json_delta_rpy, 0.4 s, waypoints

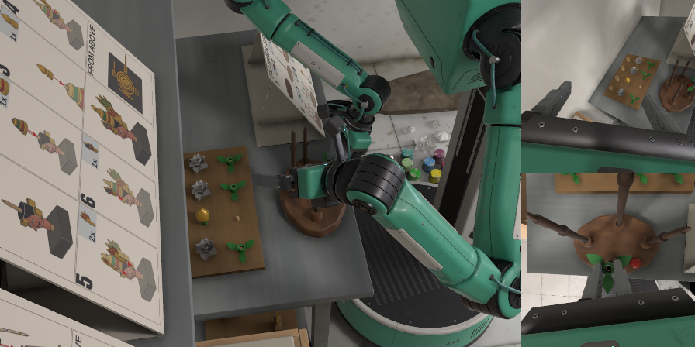R 335 43 175, 38 1 -93, 5 -100 1, 17. L 533 309 522, 48 -69 -55, -87 -25 -43, 110. Camera 728 1007 1467, -13 -60 -79, -96 27 -5

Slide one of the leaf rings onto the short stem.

{"right": {"position": {"x": 0.0, "y": -0.6, "z": -33.2}, "grip": 0.00}, "left": {"position": {"x": 0.0, "y": -0.1, "z": 0.0}, "rotation": {"roll": 0.0, "pitch": -0.1, "yaw": 0.0}}}
